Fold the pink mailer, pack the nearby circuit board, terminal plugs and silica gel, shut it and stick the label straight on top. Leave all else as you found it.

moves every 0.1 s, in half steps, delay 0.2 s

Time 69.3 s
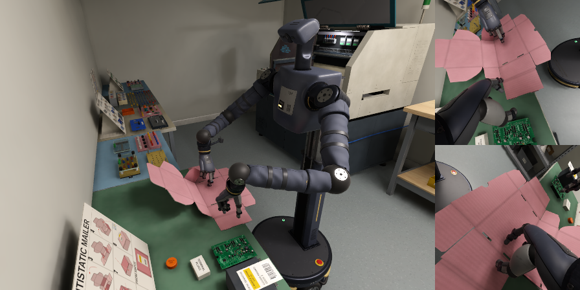C527 R478681511470592525542537417051t520521624i521574625m503600621r490540567l479539561e510630589 L511665420516596478556473422068t521465624i524371612m506394626r490459566l479461561e591620408

R480458492 Lt500501501i500497498
R473464488 Li500497498
R466472486 Li500497498
R464480486 Lt499501500
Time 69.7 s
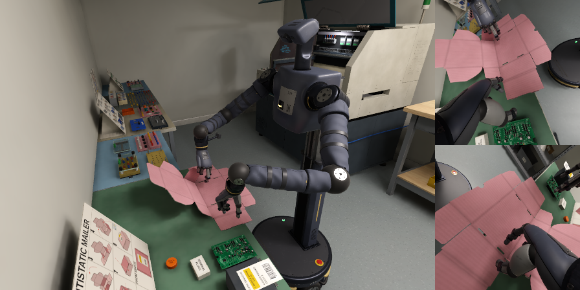C527 R474673510470592526542538417051t520521624i521574625m504600621r490540567l479539561e507626587 L511664420516596478556473422070t521466625i524368609m506394626r490459566l479461561e591620408

R467486488 Li500498499
R472492490 Li500497498
R481496493 Li500498498
R491498497 Li500501500
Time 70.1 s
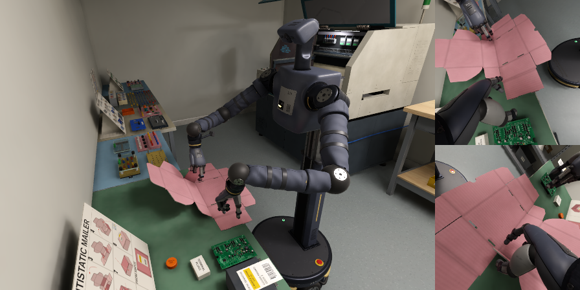C527 R466670507470592526542538418051t520521624i521574625m504600621r490540567l479539561e504622581 L511665420516596478556472422072t521467625i525366607m506394626r490459566l479461561e591620408

R496500499 Li500499499
hold
R500500500 Li500497498
Li500497498
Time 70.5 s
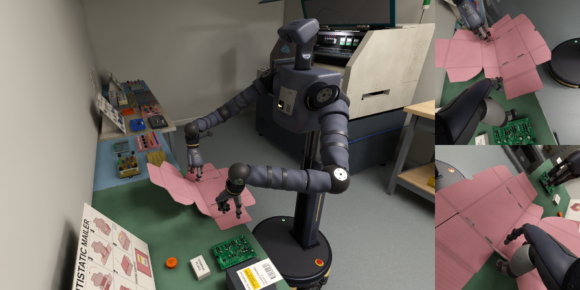C527 R465670506470592526542538418051t520521624i521574625m504600621r490540567l479539561e504622580 L511665420516596478556472422072t521467625i524367608m506394626r490459566l479461561e591620408

Rt501510500i501497501 Li500499499
Rt500512499i502492499
Rt501514498
Rt501514497i501492498 Li501498498
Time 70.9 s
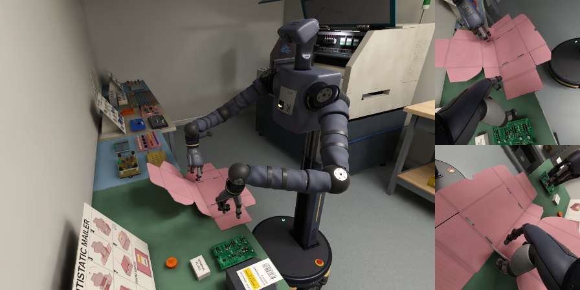C527 R465670506470592526542538418042t521528624i522570626m504600621r490540567l479539561e504622580 L511665420516596478556472422072t521467625i524366608m506394626r490459566l479461561e591620408

Rt501514497i500493498
Rt501512497i499493498
Rt502512497i499493498 Li500498498
Rt501513495i499493497
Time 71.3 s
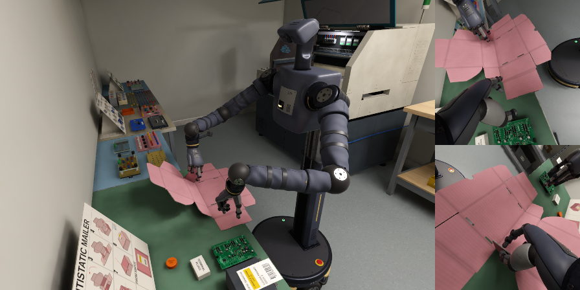C527 R465670506470592526542538418022t522543621i523561623m504600621r490540567l479539561e504622580 L511665420516596478556472422072t521467625i525366608m506394626r490459566l479461561e591620408

Rt500513495
Rt499514494
hold
Rt499513494
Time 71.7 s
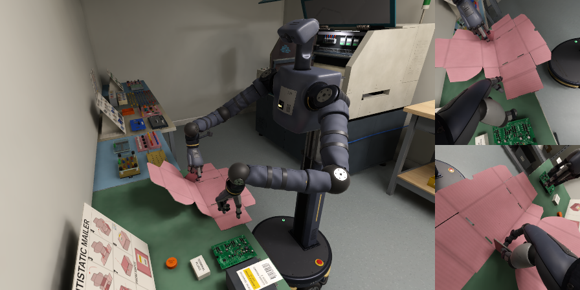C527 R465670506470592526542538417019t522547621i522562623m504600621r490540567l479539561e504622580 L511665420516596478556473422072t521467625i525367608m506394626r490459566l479461561e591620408

Rt499513494
hold
R503500501
R508502504
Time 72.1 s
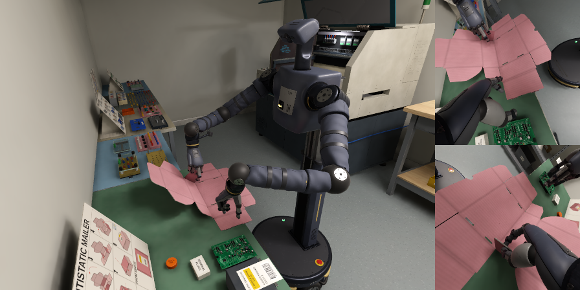C527 R465670506470592526542537417018t521549621i522563623m504600621r490540567l479539561e504622580 L511665420516596478556473422072t521467625i525367608m506394626r490459566l479461561e591620408

R513504506
R520506508
R522510510
R522512510
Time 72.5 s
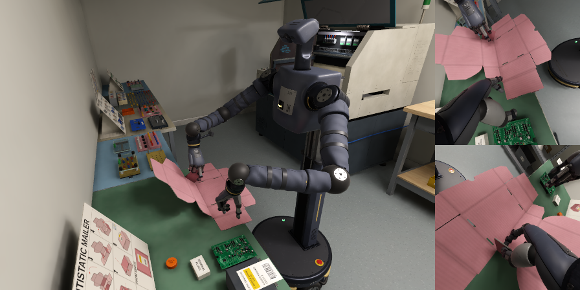C527 R468670507470592526542537417018t521549621i522564623m504600621r490540567l479539561e505623583 L511665420516596478556473422072t521467625i525366608m506394626r490459566l479461561e591620408

R522514510
R522514510
R520516508
R519518507
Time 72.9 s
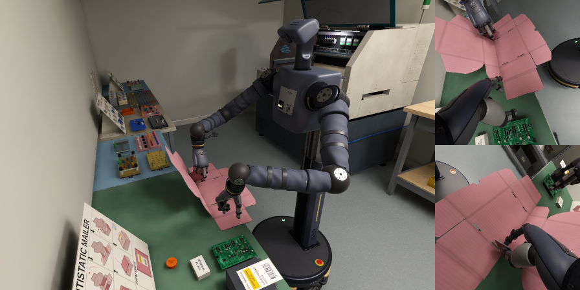C527 R472673509469592526542538417018t522549621i522564623m504600621r490540567l479539561e507625586 L511665420516596478556473422072t521467625i525366608m506394626r490459566l479461561e591620408

R517520507
R514520506
R513522506
R512522505
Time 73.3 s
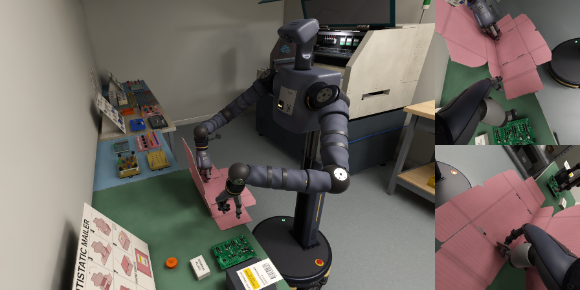C527 R476677511469592526542537417018t522549621i522563623m504600621r490540567l479539561e509628588 L511665420516596478556473422072t521467625i525366607m506394626r490459566l479461561e591620408

R509524503
R507528502
R505528503
R503524503
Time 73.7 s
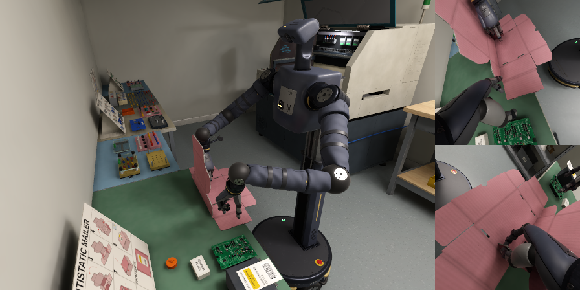C527 R478680511469592526542537417019t521547621i522562622m504600621r490540567l479539561e510629589 L511664420516596478556473422072t521467625i525366607m506394626r490459566l479461561e591620408

R501522504
hold
hold
hold
